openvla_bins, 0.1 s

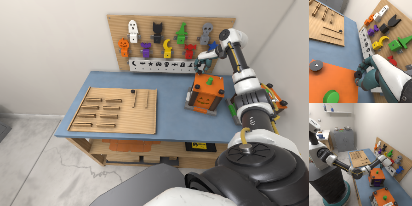R 270 -191 741, -1 63 78, -82 -45 35, 19, tips 14 29 124, 23 64 125, 7 62 126, -10 43 56, -22 42 51. Base. Head -29 49. Camera 642, 1 -63 -77

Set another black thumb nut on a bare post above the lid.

129 129 129 128 128 128 11 128 128 128 128 128 128 128 128 128 128 128 128 128 128 128 128 128 128 128 128
